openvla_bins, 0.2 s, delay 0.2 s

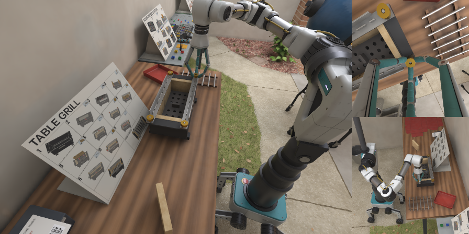R 101 -212 882, -3 72 70, 92 -25 29, 20, tips 0 -16 199, 14 9 199, -14 9 199. Base. Camera 1462, 3 -71 -70

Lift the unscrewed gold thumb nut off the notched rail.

128 128 128 128 128 128 8 128 123 132 135 132 133 120 132 133 128 128 128
